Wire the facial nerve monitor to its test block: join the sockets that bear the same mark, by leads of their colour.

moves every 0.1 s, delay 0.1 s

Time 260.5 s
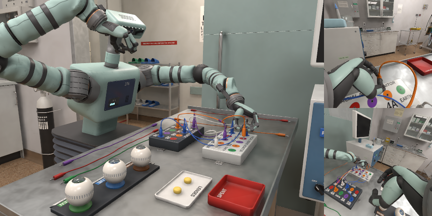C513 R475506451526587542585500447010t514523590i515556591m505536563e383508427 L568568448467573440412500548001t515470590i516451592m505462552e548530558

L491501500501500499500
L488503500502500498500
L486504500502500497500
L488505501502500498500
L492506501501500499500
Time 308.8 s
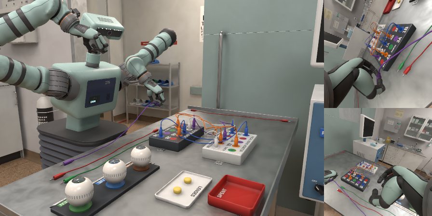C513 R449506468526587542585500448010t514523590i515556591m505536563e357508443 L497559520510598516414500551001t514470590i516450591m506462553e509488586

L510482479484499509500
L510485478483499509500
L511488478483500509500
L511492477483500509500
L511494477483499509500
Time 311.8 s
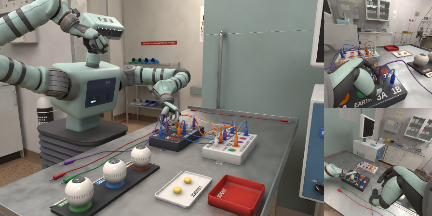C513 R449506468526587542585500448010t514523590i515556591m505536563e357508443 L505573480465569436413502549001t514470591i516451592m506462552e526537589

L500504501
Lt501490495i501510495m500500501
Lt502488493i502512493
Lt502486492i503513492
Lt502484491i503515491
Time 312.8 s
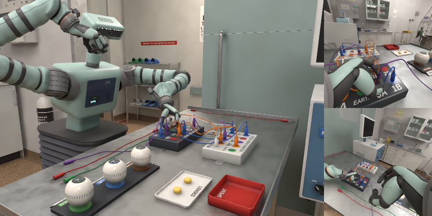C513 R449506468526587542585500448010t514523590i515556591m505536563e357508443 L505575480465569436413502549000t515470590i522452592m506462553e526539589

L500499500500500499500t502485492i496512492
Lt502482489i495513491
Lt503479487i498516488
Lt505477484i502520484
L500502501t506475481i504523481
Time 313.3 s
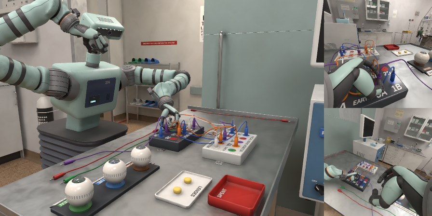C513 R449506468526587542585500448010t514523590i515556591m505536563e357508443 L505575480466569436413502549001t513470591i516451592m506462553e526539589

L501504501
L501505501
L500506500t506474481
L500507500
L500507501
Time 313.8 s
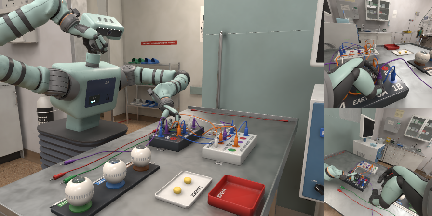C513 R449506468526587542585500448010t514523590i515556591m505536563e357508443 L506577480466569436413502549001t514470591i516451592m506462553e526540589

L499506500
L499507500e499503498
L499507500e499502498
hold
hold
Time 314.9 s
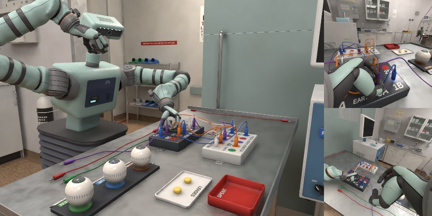C513 R449506468526587542585500448010t514523590i515556591m505536563e357508443 L506577480466569437413502549002t514471589i515450591m506463558e526539589

L502489507t500506501i499494501m500501503
L505481512t500503501i499497501m500500502
L506474515i500498500
L507466516
L507459517501499500500e500467516
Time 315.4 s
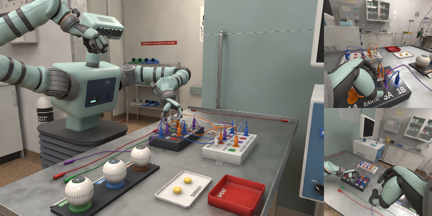C513 R449506468526587542585500448010t514523590i515556591m505536563e357508443 L509566486466569436413502549010t514477591i515444591m506464562e527531596

L507456520503497499500e497460517
L509456524505496498500
L510457529506494497500
L510461533508493497500
L511465536510492496500
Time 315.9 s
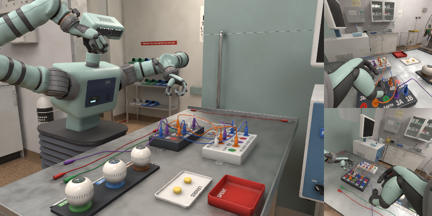C513 R449506468526587542585500448010t514523590i515556591m505536563e357508443 L514543500475576440409502541010t514477591i515444591m506464562e524511608

L513469539511491496500
L514474541512490497500
L515478543513489497500
L516480545513489497500
L516482546514489497500
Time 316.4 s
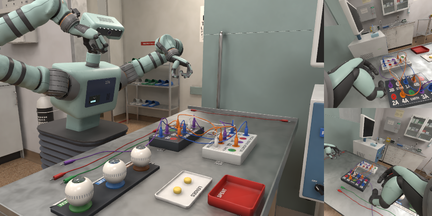C513 R449506468526587542585500448010t514523590i515556591m505536563e357508443 L523530523490589455403501523010t514477591i515444591m506464562e516498622

L516485546514489498500
L516486545514488498500
L517487546514488499500
L518487546514489500500
L518488546515489500500
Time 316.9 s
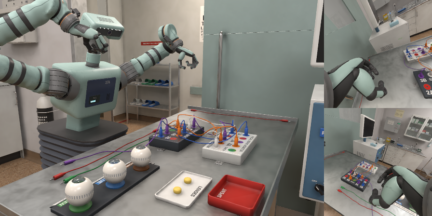C513 R449506468526587542585500448010t514523590i515556591m505536563e357508443 L532523548499597477400500502010t514477591i515444591m506464562e510494633

L517490545515488500500
L515492539513490501500
L513493532510492501500
L509494524508494500500
L506496517506495500500
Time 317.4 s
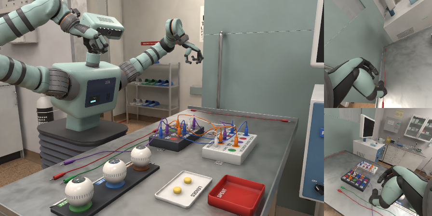C513 R449506468526587542585500448010t514523590i515556591m505536563e357508443 L540519569500600498401500485010t514477591i515444591m506464562e506493638

L503498509
hold
hold
hold
B499497497
B497487489
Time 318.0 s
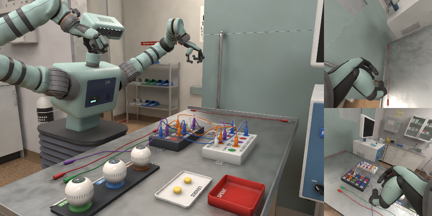C513 R449506468526587542585500447010t514523590i515556591m505536563e356508443 L541519570500600500401500484010t514477591i515444591m506464562e506493638

B493473478
B489460468
B487451461
B485445456
B484443454
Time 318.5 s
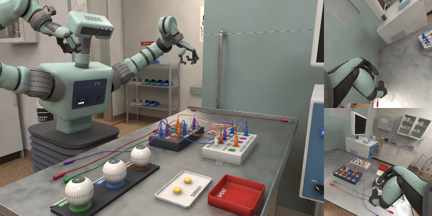C513 R418506446532587539578500437010t514523590i515556591m505536563e323508434 L522519536500600500400500497010t514477591i515444591m506464562e497493608

L501499504 B485446456
B487454462
B490464470
B494476480
B497489491
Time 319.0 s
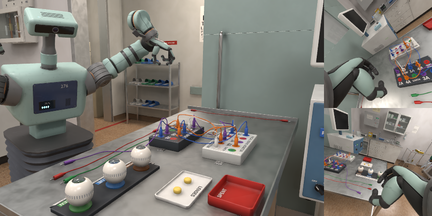C513 R383506429537586534569500427010t514523590i515556591m505536563e290508429 L498518504500600500400500509010t514477591i515444591m506464562e483493580

hold
hold
hold
hold
hold
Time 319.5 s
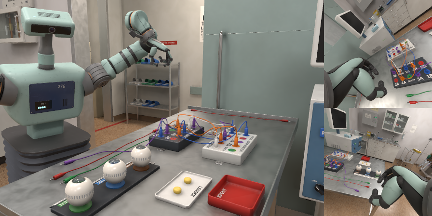C513 R385506430536587534569500427010t514523590i515556591m505536563e288508429 L500519504499600500400500510010t514477591i515444591m506464562e483493579

hold
hold
hold
R505504502497500502500
R508512503495500505500
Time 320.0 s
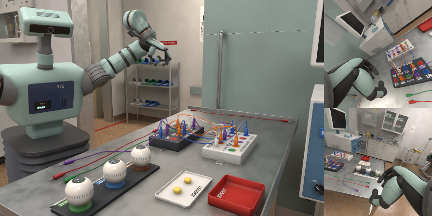C513 R385507429535588533569499427010t514523590i515556591m505536563e289508428 L499519504500600500400500510010t514477591i515444591m506464562e483493579

R513519503492499508500
R518524504490499510500
R522529505489499512500
R524532505488499513500
R525534505487499512500
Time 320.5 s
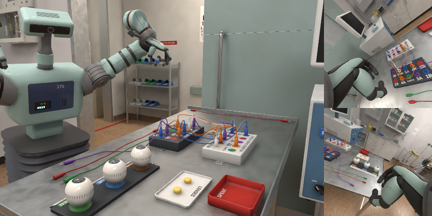C513 R393521430518597518570500428010t514523590i515556591m505536563e305507418 L499519504500600500400500510010t514477591i515444591m506464562e483493579

R525535505487498512500
R525536505487498513500
R526536505486499512500
R527537506486499512500
R528539506487499512500
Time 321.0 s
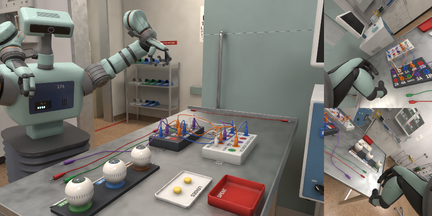C513 R409544431491599491572500430010t514523590i515556591m505536563e334506410 L499519504500600500400500510010t514477591i515444591m506464562e483493579

R528540505487499512500
R527540505487498511500
R527541505487498511500e558495517
R526540504487499511500e557489525
R523535504488499510500e551491527
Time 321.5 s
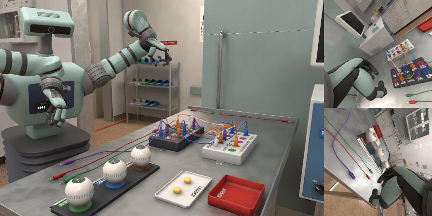C513 R422564433471591470573501432010t514523590i515556591m505536563e366503417 L499519504500600500400500510010t514477591i515444591m506464562e483493579

R518529503491499508500e542498525
R512521502494499505500e529498520
R507514501496499503500
R503506500
hold
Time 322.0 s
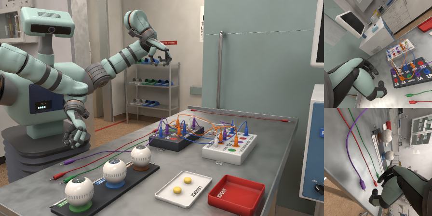C513 R430577434461581457574500433010t514523590i515556591m505536563e381502426 L499519504500600500400500510010t514477591i515444591m506464562e483493579

R499499500500500500500
hold
hold
hold
hold
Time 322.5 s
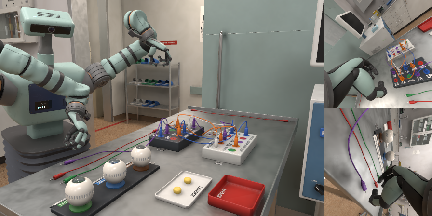C513 R431577434461581457574500433010t514523590i515556591m505536563e381502427 L499519504500600500400500510010t514477591i515444591m506464562e483493579

R497499499
R496499499
R497498499
hold
hold
R499502500498500502500
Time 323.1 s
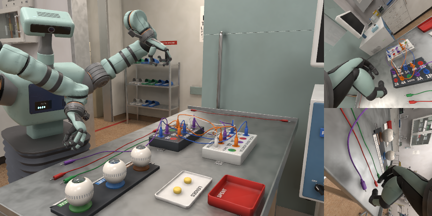C513 R430577433461581457574500433010t514523590i515556591m505536563e380502426 L499519504500600500400500510010t514477591i515444591m506464562e483493579

R498506499495500504500e512499511
R498511498492499506500e518499517
R498515497491499507500
R498517497492499506500
R498516498494499505500
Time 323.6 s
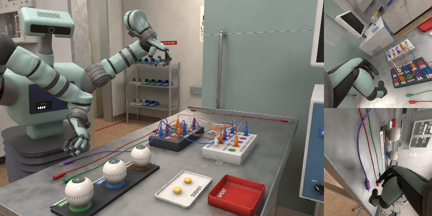C513 R429583432453571447575500434010t514523590i515556591m505536563e389503434 L499519504500600500400500510010t514477591i515444591m506464562e483493579

R498513499497500503500
R498508500499500501500
R498503500
hold
hold
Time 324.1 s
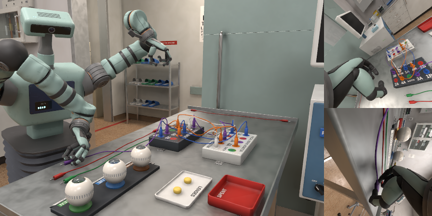C513 R429588431451567444575500434010t514523590i515556591m505536563e392506435 L499519504500600500400500510010t514477591i515444591m506464562e483493579

Rt501504499i501496499m500500499
R499500500t501509497i501492497m500500497
Rt502512495i502489495
R498500500t501509497m500500497
Rt501508497i501492497m500500497
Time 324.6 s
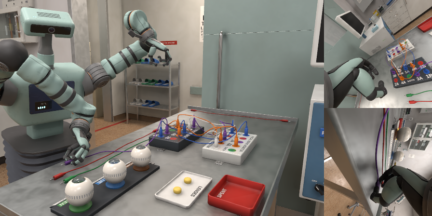C513 R429589431451567444575500434001t514530588i515551589m505536560e392506435 L499519504500600500400500510010t514477591i515444591m506464562e483493579

Rt502514493i502487493
Rm500500497
Rt502515492i502484492
Rm500500497
Rt503515491
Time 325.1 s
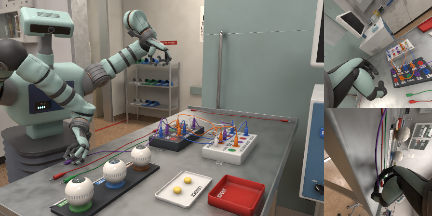C513 R429588431451567444575499434000t514531589i517550590m505537555e392506435 L499519504500600500400500510010t514477591i515444591m506464562e483493579

hold
R497500499t503516490i502484491m500501498
R497493499
R498483499
R499472500t502513492i502487492
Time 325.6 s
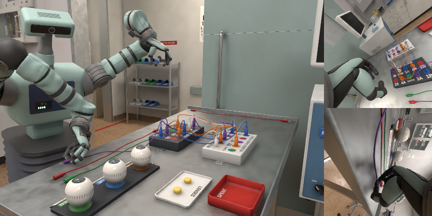C513 R429585431451567444575500434001t514530590i516550591m505537553e391504435 L499519504500600500400500510010t514477591i515444591m506464562e483493579

R499464501t502509495i502491495m500501499
R498459501t502507496i501493496
R498458500i500492495e484478501
R499463499t501510494i500490494
R499469500t502512493i502489493m500500501
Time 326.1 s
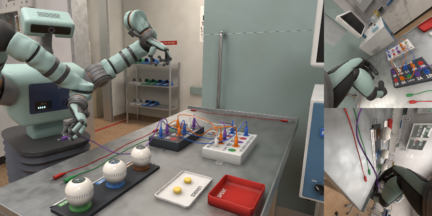C513 R429565431451567444575500434002t515530590i515549591m505538552e383490437 L499519504500600500400500510010t514477591i515444591m506464562e483493579

R499477500t501511494i502490494
R499484500t501507496i499493496
R499491500
hold
hold
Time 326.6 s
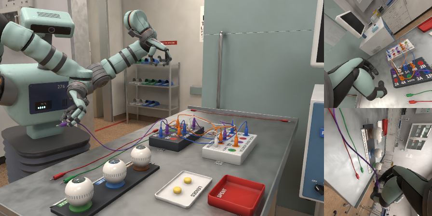C513 R429558431451567444575500434002t515530590i515549591m505538553e380486438 L499519504500600500400500510010t514477591i515444591m506464562e483493579

hold
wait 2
B505500507
B514500521
B524500535
B533500547
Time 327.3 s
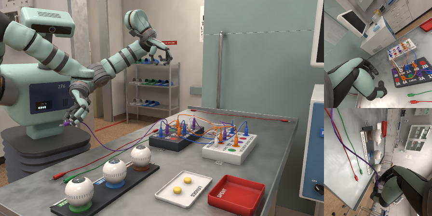C513 R438558432455567441579500439002t515530590i515549591m505538553e390486435 L504518509500600500400500504010t514477591i515444591m506464562e484493582

B540500558
B544501566
B548502570
B549502571
B547501570
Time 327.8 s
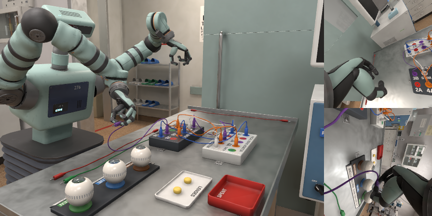C513 R478558436468567433591500458002t515530590i515549591m505538553e433486429 L524519526500600500402500482010t514477591i515444591m506464562e488493595

B543501565
B538501556
B532500546
B523500534
B513500520
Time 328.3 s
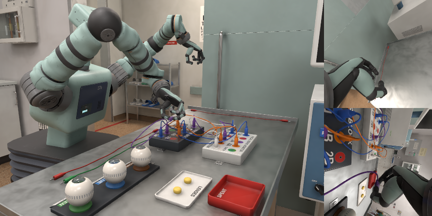C513 R515558451484567427598500479002t515530590i515549591m505538553e468486433 L540519549500600500408500460010t514477591i515444591m506464562e488493606

hold
hold
hold
hold
hold
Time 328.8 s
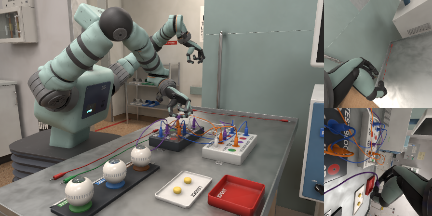C513 R515558452485567427598500480002t515530590i515549591m505538553e470486433 L539518550500600500409500459010t514477591i515444591m506464562e489493607

hold
hold
hold
hold
hold
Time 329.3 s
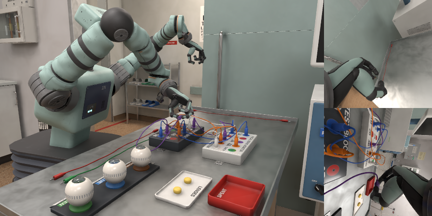C513 R516558452485567427598500480002t515530590i515549591m505538553e470486433 L540519550500600500409500459010t514477591i515444591m506464562e489493607

hold
R504495499504500499500
R508490499508500498500
R511486498511499498500
R514484498514499497500
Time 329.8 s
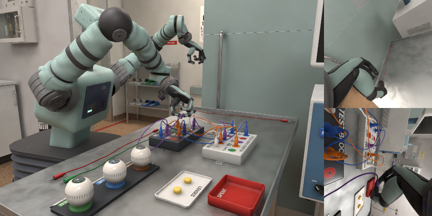C513 R519556452486573433598500480002t515530590i515549591m505538553e468486428 L540519550500600500409500459010t514477591i515444591m506464562e489493607

R517485498517500497500
R518487498518500496500t500507496
R517490497518499496500t500508496i502492496
R516492497518499496500t500510495i502491495
R516495498519499496500t500512494i502489493
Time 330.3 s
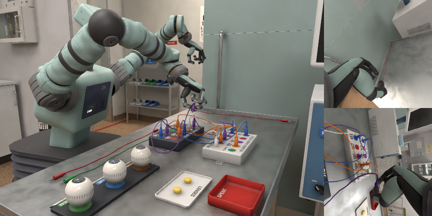C513 R529550452492591460598500481002t515530590i516549591m505538553e465492414 L540519550500600500409500459010t514477591i515444591m506464562e489493607

R517497498519499496500t500508497i501493496
R519498497518500496500t501509496i501491495
R520499497518500497500t502511495i502490494
R522499498519499497500t502513493i503488492
R523499498519499496500t502514492i503486491
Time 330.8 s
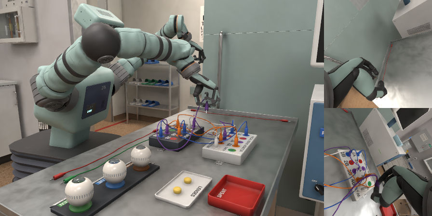C513 R540549452498600494598501482002t514530590i515550591m505538553e465503404 L540519550500600500409500459010t514477591i515444591m506464562e489493607

R524499498519499496500t502516490i503485490
R525499498519499496500t503517490i504484489
R526500498518500496500t503518489i504483488
R527501498518500496500
R526504499519499496500
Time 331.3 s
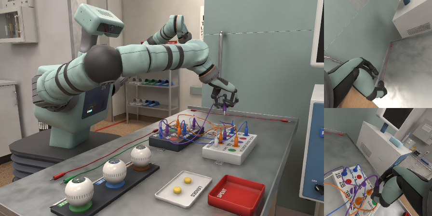C513 R557550452505595532599500483002t514530590i515550591m505538553e468516401 L540519550500600500409500459010t514477591i515444591m506464562e489493607

R526508499519499496500
R524515499518500497500
R522522500518500497500
R516528500516500497500
R509530499512500497500
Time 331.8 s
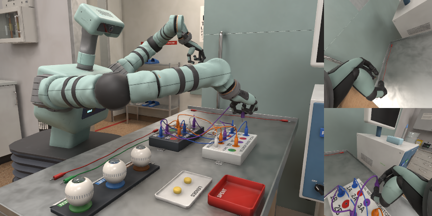C513 R570559452509578562599500484002t514530590i515550591m505538553e473533403 L540519550500600500409500459010t514477591i515444591m506464562e489493607

R503525500507500498500t502516491i503484490
R500517500504500499500t502512494i503488493m500500499
R499508501t501508496i501491495
hold
hold
